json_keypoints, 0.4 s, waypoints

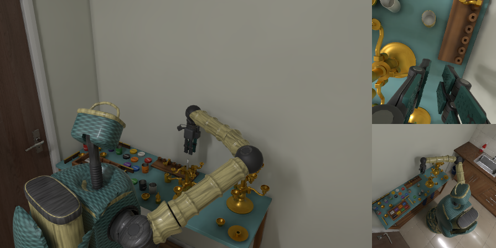R 693 66 242, -1 3 -100, 99 16 -1, 22. Camera -463 -869 1174, 68 57 -46, 66 -75 4
{"arm": {"points": [694.8, 61.8, 361.8, 672.4, 62.5, 242.0, 714.1, 69.3, 241.7]}}

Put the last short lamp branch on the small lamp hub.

{"arm": {"points": [706.2, 157.5, 303.9, 691.7, 175.1, 184.2, 727.2, 152.1, 184.0]}}
